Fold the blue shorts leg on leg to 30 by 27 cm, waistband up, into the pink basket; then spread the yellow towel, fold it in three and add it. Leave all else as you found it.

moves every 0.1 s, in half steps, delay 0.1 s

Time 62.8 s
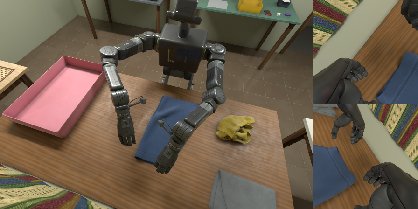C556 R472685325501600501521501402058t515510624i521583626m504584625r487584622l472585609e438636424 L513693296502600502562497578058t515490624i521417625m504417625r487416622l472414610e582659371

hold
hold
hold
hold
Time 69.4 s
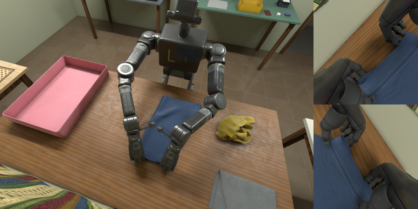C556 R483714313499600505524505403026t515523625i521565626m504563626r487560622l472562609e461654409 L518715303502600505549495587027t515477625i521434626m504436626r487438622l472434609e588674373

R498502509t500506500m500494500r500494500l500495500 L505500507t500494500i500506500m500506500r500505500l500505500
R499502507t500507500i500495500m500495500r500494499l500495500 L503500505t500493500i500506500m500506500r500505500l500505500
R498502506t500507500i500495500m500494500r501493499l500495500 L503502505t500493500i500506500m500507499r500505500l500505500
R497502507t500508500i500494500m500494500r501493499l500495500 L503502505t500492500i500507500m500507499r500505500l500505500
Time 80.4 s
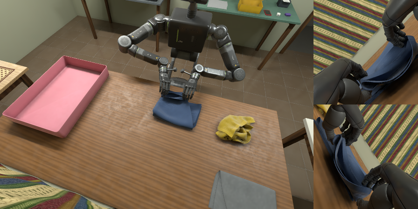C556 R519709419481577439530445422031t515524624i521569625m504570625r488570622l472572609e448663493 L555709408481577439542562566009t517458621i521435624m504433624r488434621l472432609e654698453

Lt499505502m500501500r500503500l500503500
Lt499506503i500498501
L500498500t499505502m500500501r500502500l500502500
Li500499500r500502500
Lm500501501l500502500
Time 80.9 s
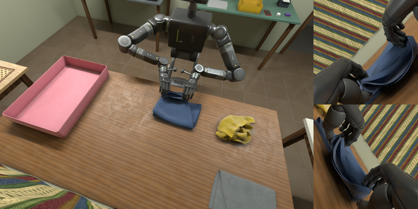C556 R519709419481577439530445422031t515524624i521569625m504570625r488570622l472572609e448663493 L555709408481577439542562566017t515465623i521433625m504434625r488437621l472435609e654698453

Lt500501500
hold
R501498506501500498500 L502498507t500501500r500501500
R504500514507500498500 L504500514504500498500
R507500521511500496500 L507500521510500498500
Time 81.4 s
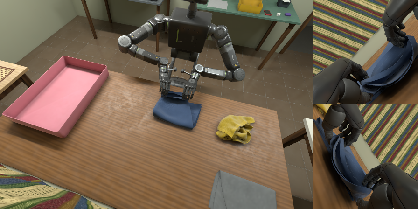C556 R519709420482578440530446421031t515524624i521569625m504570625r488570622l472572609e448663493 L556709409481578440542562566018t515467624i521433625m504435626r488438621l472436609e654698454

R509500527514500496500 L507500526514500496500
R509500530517500495500 L509500530517500495500
R509498533518500494500 L511500534518500494500
R511498534518500494500 L512498536521500493500
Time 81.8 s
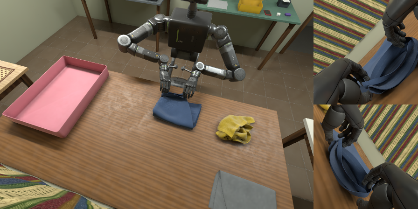C556 R521710425484584448528454416031t515524624i521569625m504570625r488570622l472572609e448662493 L557710415484584448544553572019t515467624i521433625m504434626r488439621l472436609e654697453

R513498538521502493500e500484497 L513498538522500492500e499490489
R513498541522504492500e501482493 L513498541522500492500e497490488
R512496540522506492500 L516498541522500492500t500506501m500499500r500494500l500495500
R508496537520506491500 L515496535523500493500t500508501i500498500m500496500r500491500l500492500
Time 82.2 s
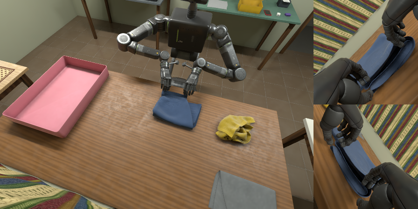C556 R523710433488591461524465410031t515524624i521569625m504570625r488570622l472572609e447659493 L560710422488591461546540579019t515468624i521433625m504434626r488438621l472435609e654696452

R506496528520506491500 L513494526523500493500
R502492520520506491500 L509488518521500493500t500504500r500496500
R500478510518506494500 L508478509517500495500
R499466507515506494500 L507466503514500496500
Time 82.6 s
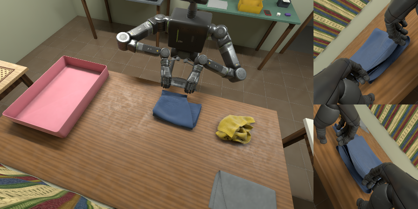C556 R524709438492596474518476405031t515524624i521569625m504570625r488570622l472572609e447656493 L562708427492596474548527584029t515475624i521431625m504431626r488430621l472428609e653694449

R498456506512504494500 L507458501514500496500
R496454505511504496500e496460502 L506454502511500496500
R496456502511504496500e499460502 L506456499508500496500
R499464502 L506464499507500498500
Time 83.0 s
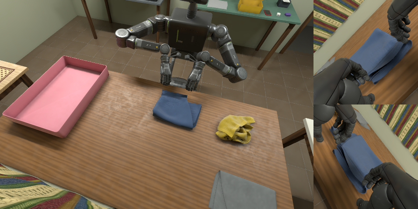C556 R524700439494598482515483403031t515524624i521569625m504570625r488570622l472572609e447649493 L564701427494598481548519585029t515475624i521431625m504431626r488430621l472428609e650690445

R500480503504502498500
hold
L499498502
R500498500
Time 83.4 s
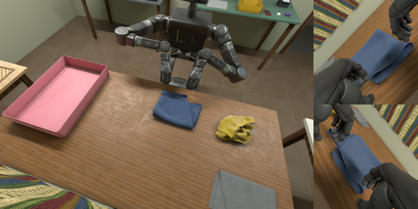C556 R524698439495599484514485402031t515524624i521569625m504570625r488570622l472572609e447648493 L564698427495598483548517586029t515475624i521431625m504431626r488430621l472428609e650688444

hold
B507505500
B519514501
B532523501
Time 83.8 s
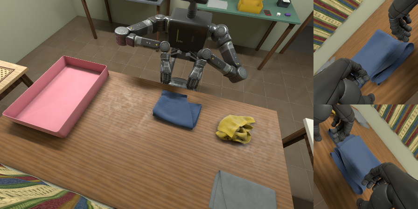C556 R524698438495598483514484402031t515524624i521569625m504570625r488570622l472572609e447648492 L564698426495598483548518586029t515475624i521431625m504431626r488430621l472428609e650688443

B538527501
B536526501
B527519501
B513509501
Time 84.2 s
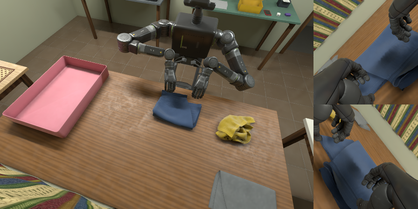C556 R531699418495599484514485402031t515524624i521569625m504570625r488570622l472572609e453648475 L571699406494599484548517586029t515475624i521431625m504431626r488430621l472428609e656688427

L496492515498500499500
hold
hold
hold
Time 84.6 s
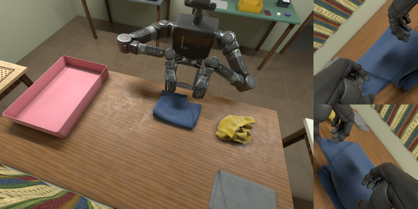C556 R531698418495598483514484402031t515524624i521569625m504570625r488570622l472572609e454647471 L571698407495598483548517586029t515475624i521431625m504431626r488430621l472428609e656688423

L503502493
hold
hold
hold
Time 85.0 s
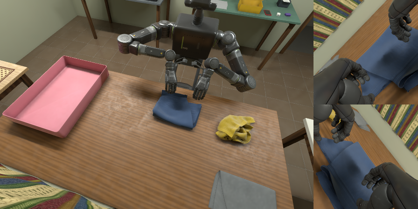C556 R531698417495599484514485402031t515524624i521569625m504570625r488570622l472572609e454648471 L572698405495599484548517586029t515475624i521431625m504431626r488430621l472428609e657688423

hold
hold
R492496488503502500500t500497500i500503500m500503500r500503500l500503500 L494496485503500500500t500502500i500498500m500498500r500498500l501498500
R483492473507504498500t500492500i500509500m500508500r500509500l500509500 L487492469507500498500t500508500i500492500m500493500r500493500l501493500
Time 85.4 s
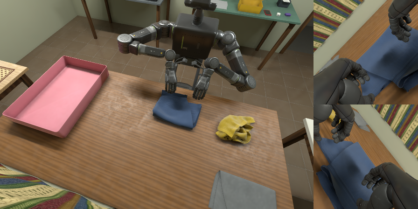C556 R531698417495599484514485402031t515524624i521569625m504570625r488570622l472572609e454648471 L572698405495599484548517586030t515475624i521431625m504431626r488430621l472428609e657688423

R474490462510506498500t500492500m500508500 L479490455509500495500t500509500i500491500m500491500r500492500l500491500
R471490453512508497500 L477490448511500496500
R467490448512508497500 L475490442512500494500r500497500
R465490444514508496500 L474490436512500494500
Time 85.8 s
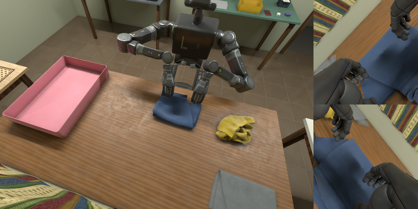C556 R525697408496600492509493401047t515516624i521578625m504578625r488579622l472580609e454646471 L567697395498600492548508587047t515484624i521422625m504422626r488422621l472419609e651686419

R465492441515510497500e510486488 L471492433515500494500
R463492437515510497500e514488483 L472494429515500494500
R466494434515510497500e519492477 L472494426515500494500
R466496434517510495500e524496473 L472494426515500494500
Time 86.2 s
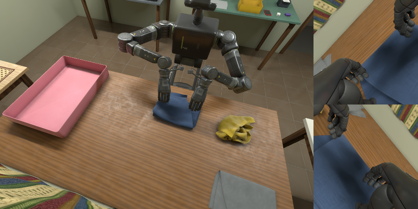C556 R519696396499600504503504400048t515516624i521578625m504578625r488579622l472580609e456644468 L562696381503600502548497587048t515484624i521422625m504421626r488421621l472419609e642682415

R467496435517512495500e528498468 L474496427516500493500
R469498437515512497500e533498465 L477498430515500494500
R472506442516508500500 L479506434513500493500
R475512444514506501500 L480512438512500494500
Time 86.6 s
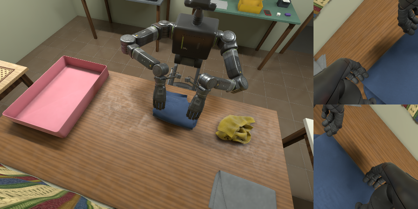C556 R513696383502599515496515401048t515516624i521578625m504578625r488579622l472580609e462644462 L557696367507599514548484586048t515484624i521422625m504421626r488421621l472419609e632676411

R480522451513506500500 L483522445511500493500
R482528455510506500500 L485526452509500495500
R484528462510506500500 L487526459508500496500
R487522469507504501500 L489524466505500497500
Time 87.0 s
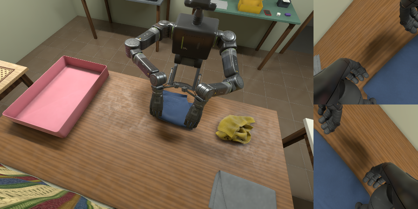C556 R509701374502597524492524403048t515516624i521578625m504578625r488579622l472580609e470646456 L554701358511597521548476585048t515484624i521422625m504421626r488421621l472419609e623673409

R494512482504502501500 L495516481503500497500
hold
hold
R500498503
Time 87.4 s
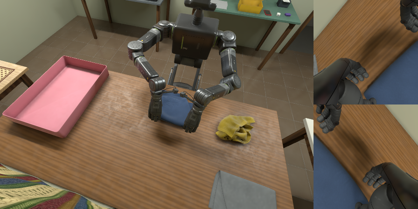C556 R508703372502597526491526404048t515516624i521578625m504578625r488579622l472580609e472648454 L553703355513597523547474584048t515484624i521422625m504421626r488421621l472419609e620672409

hold
hold
hold
R502498501
L500496503
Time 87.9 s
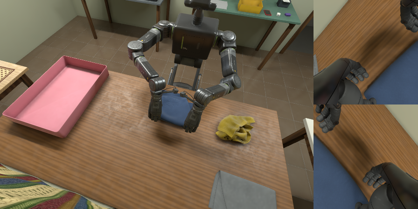C556 R508703372502597526491526404048t515516624i521578625m504578625r488579622l472580609e472648454 L553703355513597522547474584048t515484624i521422625m504421626r488421621l472419609e620672409

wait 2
R501502498 L500502500
R500508497 L498508499
R499514494 L498516499
R497518495 L498518499
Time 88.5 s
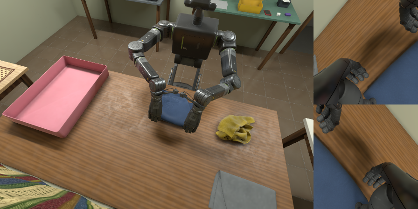C556 R508705371502597526491526404048t515516624i521578625m504578625r488579622l472580609e473649453 L553705354513597522547474584048t515484624i521422625m504421626r488421621l472419609e620672410

R498520496 L500520500
R500522500 L499522502
R502520501 L500522503
R502520504 L500520503
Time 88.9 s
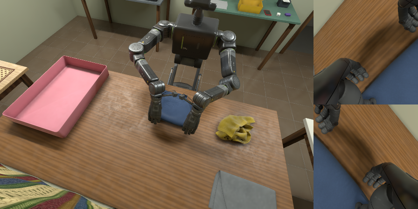C556 R508710370502597526491526404048t515516624i521578625m504578625r488579622l472580609e474651453 L553710354513597523547474584048t515484624i521422625m504421626r488421621l472419609e620675410

R502516504e504504498 L502516501
R502514504 L502512504
R500506503 L502506504
Rt500499501
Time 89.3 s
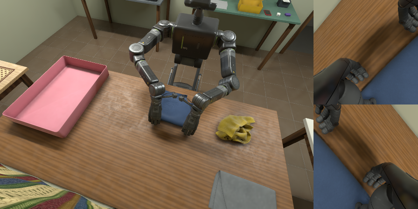C556 R508712371502597526491526404048t515516624i521578625m504578625r488579622l472580609e474652453 L553712355513597522547474584048t515484624i521422625m504421626r488421621l472419609e620676411

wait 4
L500496503
hold
hold
Rt500500499
R502498504t500506499i500495500m500495500r500495500l500495500 L502498504t500494500i500505500m500506500r500505500l500505500
R501500506
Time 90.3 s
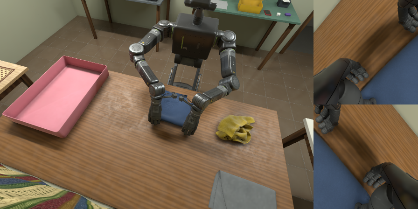C556 R508713371502597526491526404047t515516624i521577625m504577625r488578622l472580609e474652453 L553712355513597522547474584046t515484624i521423625m504422626r488422621l472420609e620676411

R501500506i500495500m500495500r500495500l500495500 L503500505l500505500
R501500506t500504500i500495500m500495500r500495500l500495500 L503500505t500496500i500504500m500506500r500505500l500505500
R502500507i500495500m500495500r500495500l500495500 L504500508t500496500i500504500m500506500l500505500
R501500508t500503500i500495500m500495500r500495500l501495500 Lt500496500i500504500m500506500r500505500l500505500
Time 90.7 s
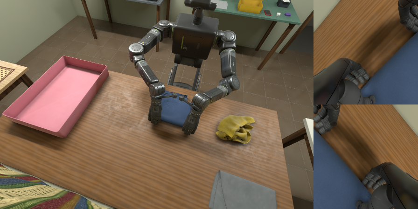C556 R508713371502597526491526404035t515521624i521570625m504570625r488571622l472572609e473652453 L553713355513597522547474584033t515477624i521429625m504431626r488429621l472427609e621677411

R501500508t500504500i500495500m500495500r500495500l501495500 L502500507t500496500i500504500m500506500r500505500l500505500
R499500507t500504500i500495500m500495500r500495500l500495500 L503500505t500496500i500504500m500506500l500505500
R499500507t500504500i500495500m500495500r500495500l500495500 L505500507t500495500i500504500m500506500r500505500l501505500
R501500508t500504500i500494500m500495500r500495500l500495500 L505500507t500495500i500504500m500506500r500504500l501506500
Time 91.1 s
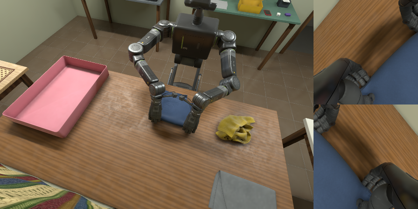C556 R508713372502597526491526404026t515524624i521565626m504564625r488565622l472566609e472652454 L554713356513597522547474584023t515473625i521433625m504437626r488434621l472433609e622677411

R502502507t500504500i500494500m500495500r500494500l500495500 L504500508t500495500i500505500m500506499r500504500l500506500
R502502507t500504500i500494500m500495500r500494500l500495500 L502500507t500495500i500505500m500507499r500505500l500505500
R501502508t500505500i500493500m500495500r500494500l500495500 L502500507t500494500i500505500m500507499l500505500
R501502508t499505500i500493499m500495500r500494500l500495500 L503500505t500493500i500505500r500505500l500506500
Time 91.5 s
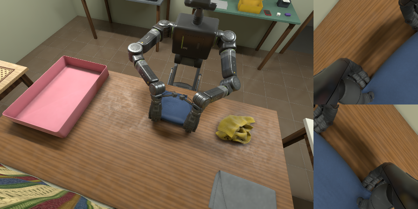C556 R508713373502597525491526404017t516527624i521559626m504559626r488558622l472560609e471652454 L554713357513597522547474584015t515470625i521438626m504443626r488440621l472440609e623678411

R501502508t499506500i500492499m500494500r500494500l500495500 L505500507t500492499i500506500m500506499r500505500l500505500
R501504508t499506500i500491499m500494500r500494500l500495500 L505500507t500496499i500507500m500507499r500505500l500506500
Rt499503500m500494500r500494499l500494500 Li500508499m500503499r500505500l500506500
Ri499497499m500493499r500494499l500494500 Li500509499r500505500l500506500
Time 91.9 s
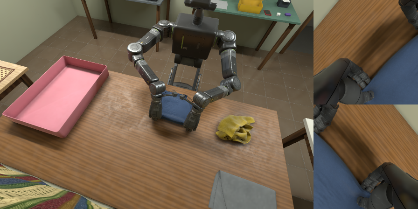C556 R508713374502597525491525404012t516528626i522555627m504554627r487551622l472554609e471652455 L555713358512597522547474584012t515470626i521442627m504445627r488446622l472447610e623678412

Rt499507498i499496498m500497498l501495500 L503502503i500509498r500505500
Rt501525493i498486495m500494496 Lt500485496i499508497m500506497r500506500
Rt503541483i498478490m501490494 L503500503t502468488i498516493m500511495
R498502506t506550473i497473486m501486492 Lt505454477i497524488m501515493
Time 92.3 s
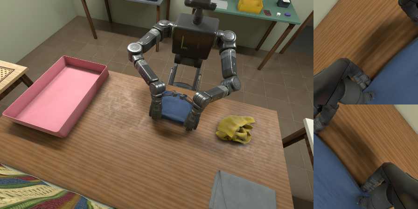C556 R508713374502597525491525404005t516531625i520550626m504552626r487548622l473549609e471652455 L555714358512597522547474584008t515468625i521445626m504446626r487451622l472451609e623678412

Lt506453473i498526486m501515492
Rt505546474
hold
Rt504546474m498485492
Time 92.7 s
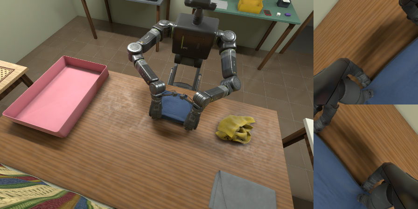C556 R508713374502597525491526404004t518533624i522551626m507552626r487549622l473549609e471652455 L555713358512597522547474584005t516466625i521446626m509445626r488452622l472451609e623678412

Lt506455474
hold
Ri496472485 Li498526487m496517492
R499500504t505546474m501484492 L503498503t506454474
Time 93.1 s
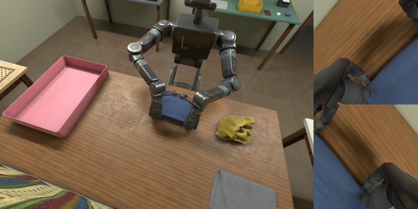C556 R508713374502597525491526404004t517533624i522551626m504552626r487548622l473549609e471652455 L555713358512597522547474584005t516466624i521446626m508445627r488452622l472451609e623678412

R499488507 L505486504i498526487
R499476507 L505474507i498528487m502518491
R500466510t505547474 L505464509i498528486
R501460511497500500500 L505458509497500500500t507454473i498529486e509482492
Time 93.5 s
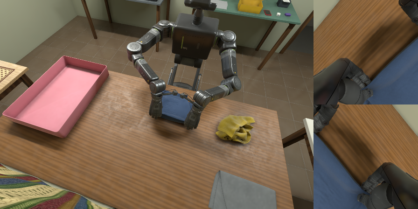C556 R509710375502597526491526404003t517533624i521551626m504551626r487548622l473549609e470651455 L555710359513597523547474584004t515465624i521445627m501447626r488453621l472451609e624677411

R503454512 L507454511
R502450514497500500500e491472508 L506452512497500500500
R502446514m502484491 L506448515497498503500
R503444515497500500500 L507446516t507453473m504516492
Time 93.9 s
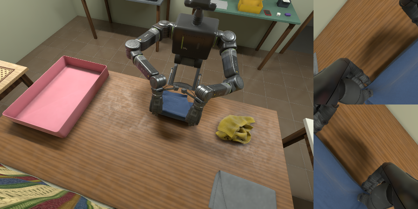C556 R509701377502597524492524403003t517534625i521551626m503551626r487548622l473549609e468646457 L556701361512597521547476585004t515465624i521445627m501447626r488453622l472451609e626674410

R503444518497502500500 L509444518499500502500
R505440519497500500500 L508440519497500500500m503517491
R505438522497500500500 L507438523496500502500
R507436526494500501500 L509438527496500502500i497529485
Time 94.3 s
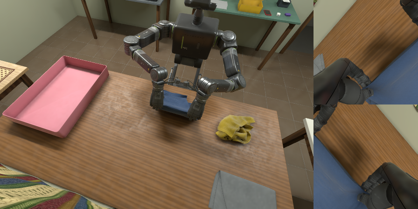C556 R510691381502598522491522403003t517534625i521551626m503551626r487548622l473549609e466641459 L557691365511598519547478585004t516465625i521445627m506446627r488453622l472451609e628670409

R508436532494500501500 L511438532496500502500
R509436533494500501500e488464518 L512438533496500502500
R510436536496500502500 L512436536496500502500
R511436534494500501500 L512436536496500502500e519460492
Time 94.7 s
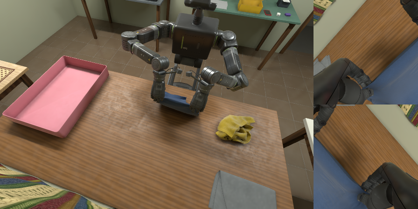C556 R512681386502598518491518402002t517534625i521551626m503551626r487548622l473549609e463637462 L558681370509598516547481586004t517465625i522445627m506446627r488453622l472451609e629668408

R511436534 L512436536496500502500e530444491
R509436530496500499500 L512436533496500502500e535432492
R509434527496500502500 L510434529496500505500e529430495
R507434523494500501500 L508432525497500503500e521436499
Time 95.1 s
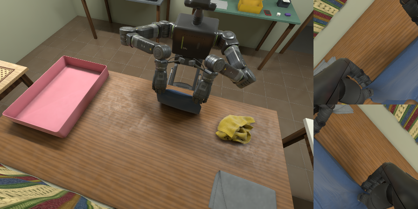C556 R514667392501599515491515402002t517534625i521552626m503551626r487548622l473549609e461629466 L561667377507599513548485587004t517465625i522445627m506446627r488453622l472451609e635655407

R505432519 L507432521497500503500e514436501
R503434515497500500500 L505434517496502502500e509440502
R504434514497500500500 L504436514e507440503
R506436512497500500500 L506436512496500502500e506444505
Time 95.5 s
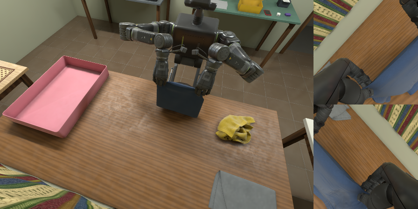C556 R514656395501599512491512401002t517534625i521552626m503551626r487548622l473549609e461625468 L561656380506599511548488587004t517464625i522445627m506446628r488453622l472451609e638646407

R503436512497500500500 L506434512e505450507
R503438512497500500500 L504438514497500503500e504450508
R502440510496500502500 L504440511e502448510
R501446508 L502444510497500500500
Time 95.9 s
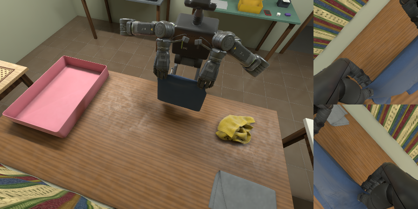C556 R515643397501600510491510401002t517534625i521552626m503551626r487548622l473549609e463618469 L562643382505599509548490587004t517464625i522445627m506446628r488453622l472451609e639633409

R502448507497500500500 L502448507496500502500
R502452507 L502450507e498466509
R501454506497500500500 L503454505e501458511
R501458506497500500500 L503456505499500502500e500464510
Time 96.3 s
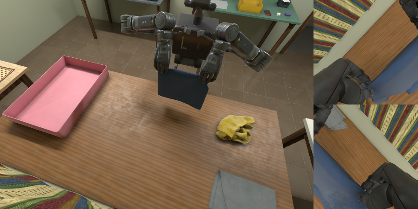C556 R515635397501600509491509401002t517534625i521552626m503551626r487548622l473549609e465615470 L562635383504600507548491587004t517464625i522445627m506446628r488453622l472451609e638628410

R502462504497500500500 L502462504e494476508
R500468503 L500468503499500502500
R500482503
hold
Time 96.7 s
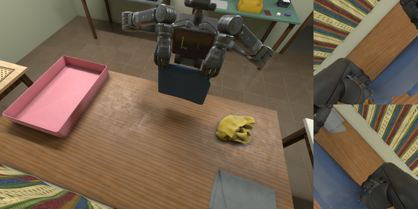C556 R515628398501600507491507401002t517534625i521552626m503551626r487548622l473549609e467612470 L562628383503600507548492587004t517464625i522445627m506446628r488453622l472451609e637622412

hold
hold
hold
hold
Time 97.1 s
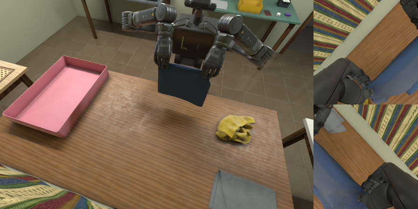C556 R515628398501600507491507401002t517534625i521552626m503551626r487548622l473549609e467612470 L562628383503600507548492587004t517464625i522445627m506446628r488453622l472451609e638622412

L502496501
hold
hold
hold
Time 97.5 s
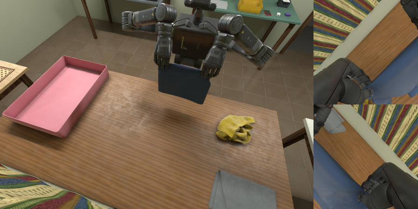C556 R515628398501600507491507401002t517534625i521552626m503551626r487548622l473549609e467612470 L563628383503600507548492587004t517464625i522445627m506446628r488453622l472451609e638622412

hold
hold
hold
hold
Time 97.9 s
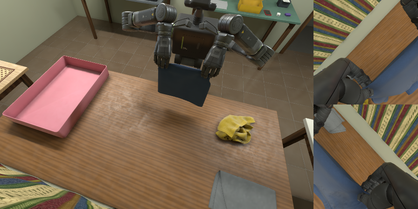C556 R515628398501600507491507401002t517534625i521552626m503551626r487548622l473549609e467612470 L562628383503600507548492587004t517464625i522445627m506446628r488453622l472451609e637622412

hold
hold
hold
hold
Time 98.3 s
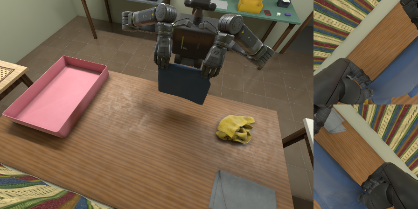C556 R515628398501600507491507401002t517534625i521552626m503551626r487548622l473549609e467612470 L562628383503600507548492587004t517464625i522445627m506446628r488453622l472451609e637622412

hold
hold
hold
hold
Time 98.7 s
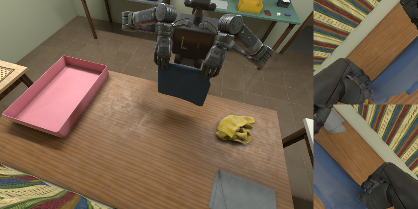C556 R515628398501600507491507401002t517534625i521552626m503551626r487548622l473549609e467612470 L562628383503600507548492587004t517464625i522445627m506446628r488453622l472451609e637622412

hold
hold
hold
hold
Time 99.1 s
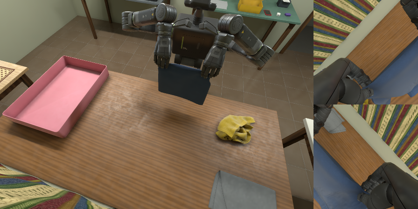C556 R515628398501600507491507401002t517534625i521552626m503551626r487548622l473549609e467612470 L562628383503600507548492587004t517464625i522445627m506446628r488453622l472451609e637622412

hold
hold
hold
hold
